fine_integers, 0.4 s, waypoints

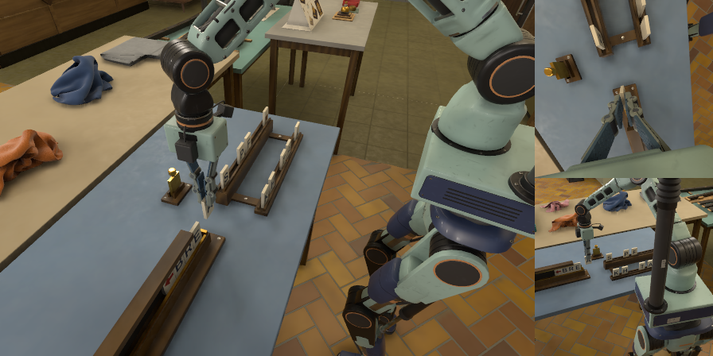R 481 326 136, 0 0 -100, -99 -17 0, 7. Base. Camera 149 693 612, 34 -67 -66, -88 -47 2
48055,32646,13604,23974,-20281,54,668,0,0,0

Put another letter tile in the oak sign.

47814,34112,13004,24033,-20342,24,0,-2,-10,0
